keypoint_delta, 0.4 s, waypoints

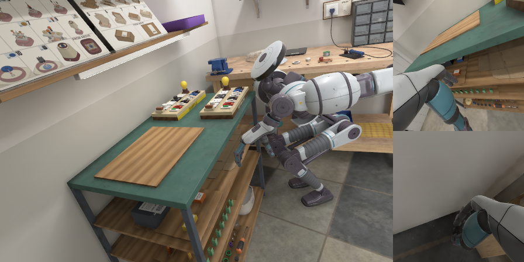R -46 1333 2011, 1 100 2, -19 -2 98, 20, tips 22 37 153, 33 77 154, 9 77 155. L 130 604 875, -1 100 -1, 100 1 9, 119, tips 22 14 152, 30 -130 154, 6 -130 154. Base. Camera 1385, -9 44 89, 98 20 0

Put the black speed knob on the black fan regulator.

R525423435492476427487493392t498509498i500498500m500495498 L500500500
